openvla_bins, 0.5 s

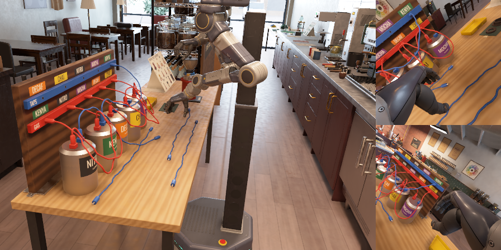R -44 -411 1917, -45 89 10, -82 -37 -43, 26, tips 15 26 124, 21 67 125, 4 67 125, -13 68 121, -27 70 109. L -54 -65 1670, -10 87 49, 89 30 -34, 69, tips 15 -6 125, 21 -89 125, 4 -90 125, -13 -90 122, -27 -95 107. Base. Camera 734, 4 -93 -37

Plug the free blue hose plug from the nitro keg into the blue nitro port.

128 128 128 128 128 128 69 128 128 128 128 128 128 128 128 128 128 128 128 128 128 128 114 186 150 125 159 135 74 128 116 128 128 143 128 128 143 128 128 143 128 128 144 129 128 128 128
